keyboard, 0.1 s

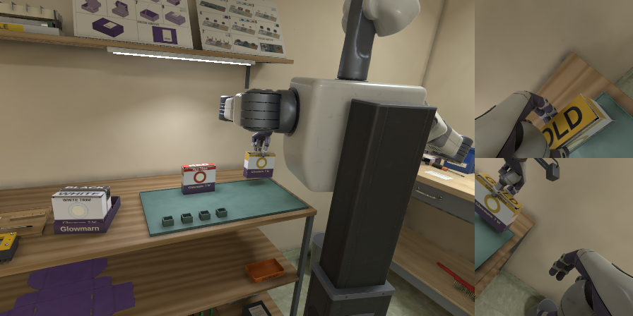R 461 339 1223, -4 100 8, -43 -9 90, 55, tips 15 11 124, 23 82 125, 6 82 126, -10 40 66, -21 39 60. L 147 395 1317, -11 96 -26, 38 -21 -90, 40, tips 15 -19 124, 24 -74 126, 6 -74 125, -10 -40 61, -21 -39 55. Camera 564, 2 31 95, 100 -7 0

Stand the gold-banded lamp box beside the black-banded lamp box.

R> x1 L> a19 r16 s10 x14
